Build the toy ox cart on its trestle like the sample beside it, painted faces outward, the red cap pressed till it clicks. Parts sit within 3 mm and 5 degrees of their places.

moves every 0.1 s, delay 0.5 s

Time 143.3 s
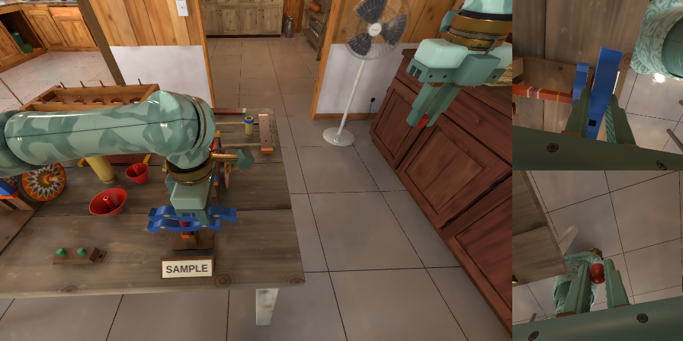C545 R576555337499600500600501497017e620517280 L476594313500600500499500400019e407545301 E500545

B506568500
B506569500
B506570500
B506570500
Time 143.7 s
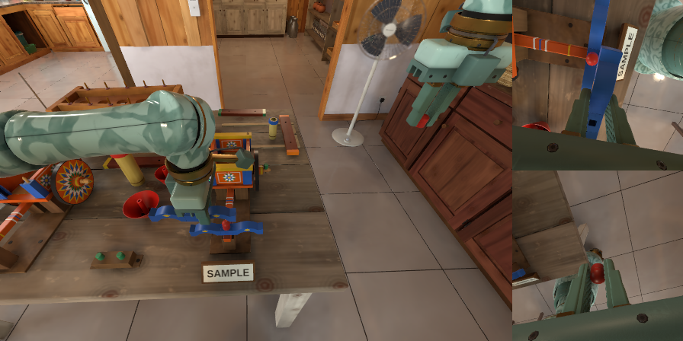C545 R577555337499600500600501497017e621517280 L476594312500600500499500400019e408545301 E500545

B506570500
B506569500
B507567499
B506566499
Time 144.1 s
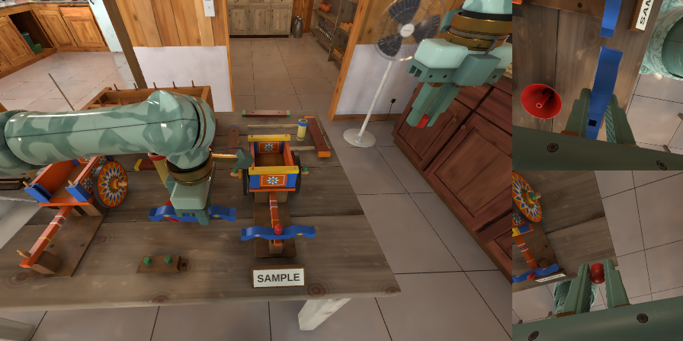C544 R577555337499600500600501497017e621517280 L476594313500600500499500400019e408545301 E500545

B506564500
B506561500
B505557500
B504554500
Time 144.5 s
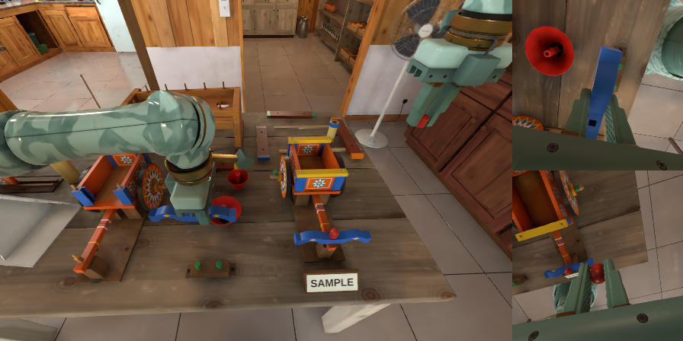C544 R577555337500600500600500497017e621517280 L476594313500600500499500400019e408545301 E500545

B504550500
B504545500
B504540500
B504536500
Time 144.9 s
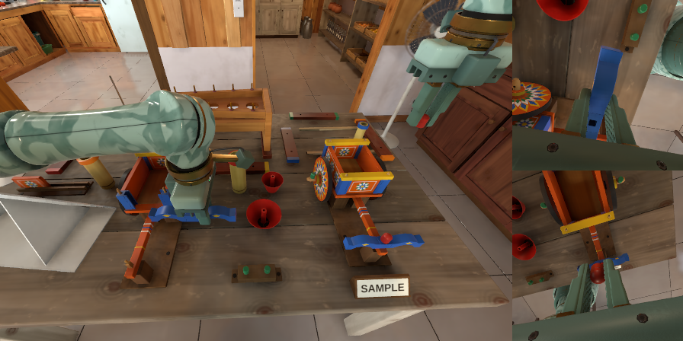C545 R577555337500600500600500497017e618517280 L476594313500600500499500400019e405545302 E500545

B503531500
B502525500
B502519500
B501513500
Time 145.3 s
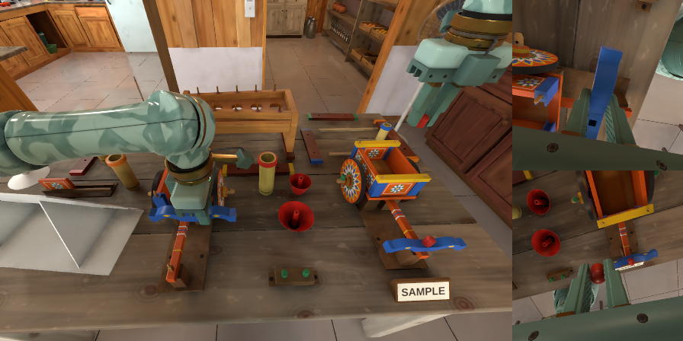C544 R577555337500600500600500497017e620517280 L476594313500600500499500400019e407545301 E500545

B500508500
hold
hold
hold
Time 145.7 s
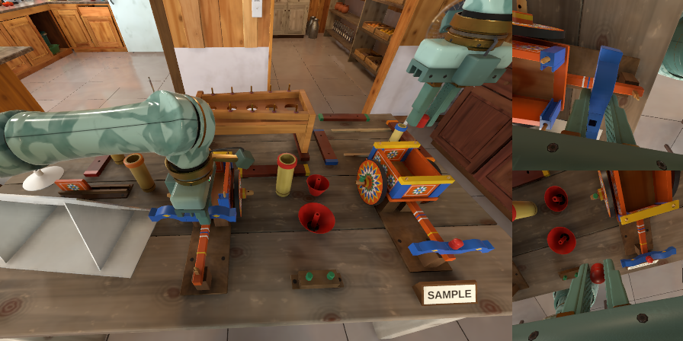C544 R577555337500600500600500497017e619517280 L476594313500600500499500400019e406545302 E500545

hold
hold
L500485500500503500500
L501470500500506500500
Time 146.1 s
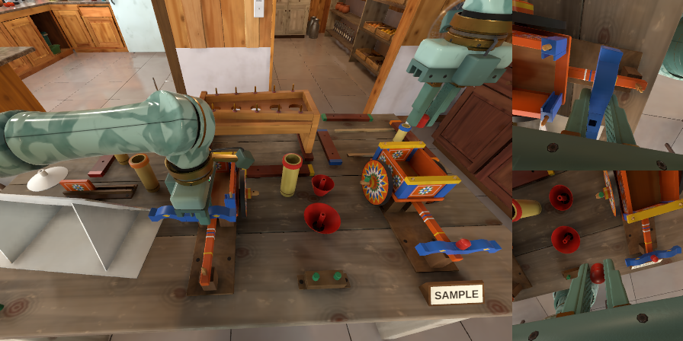C544 R577555337500600500600500497017e618517281 L476594313500600500499500400019e405545302 E500545

L501460500500508500500
L501454500500510500500
L501452500500510500500
L501454500500510501500e504470497
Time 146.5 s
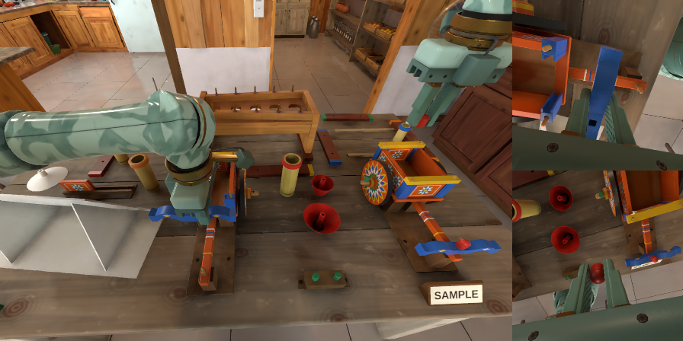C544 R577555337499600500600500497017e618517280 L476593312500600500498500400019e405545302 E500545

L501461500500508501500e504476497
L500471500500506500500e503482497
L500484500e502490498
L500495500500501500500
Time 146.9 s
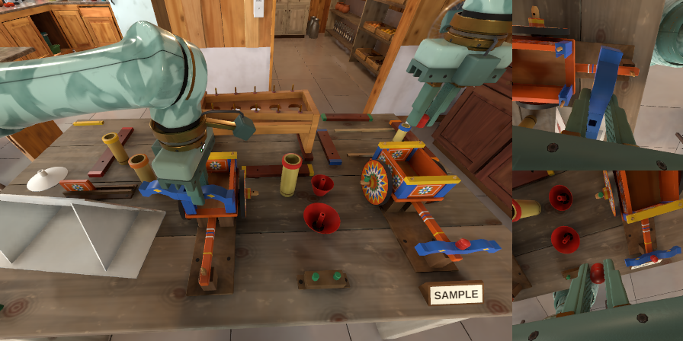C544 R577555337500600500600500497017e618517280 L477575313500600500485500401019e405533302 E500545

hold
hold
hold
hold
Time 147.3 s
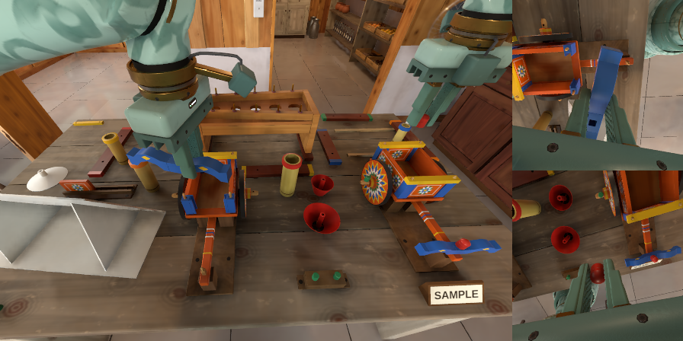C544 R577555337499600500600501497017e617517280 L477559313500600500474500403019e407521300 E500545

B500500504
B501499517
B503498535
B504497550
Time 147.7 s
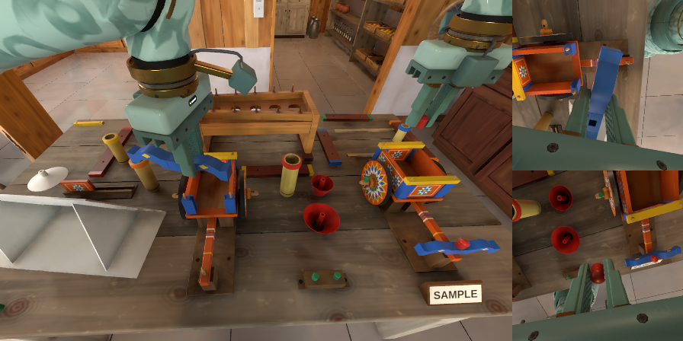C544 R577556337499600500600501497017e618517281 L477560313500600500474500403019e407521300 E500545

B505496559
B505496562
B504496558
B503497548
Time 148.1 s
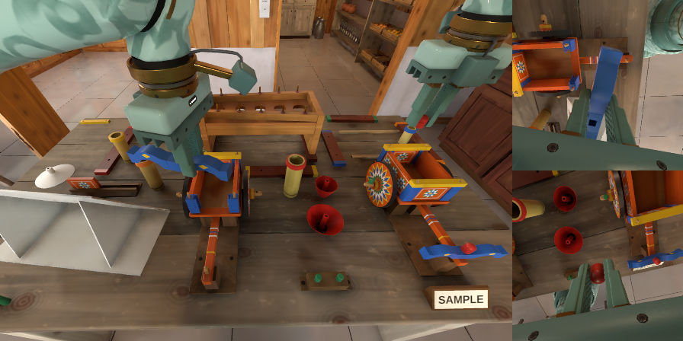C544 R576556338499600500600501497017e617517281 L477560313500600500474500403019e407521301 E500545

B502498534
B501499516
hold
hold
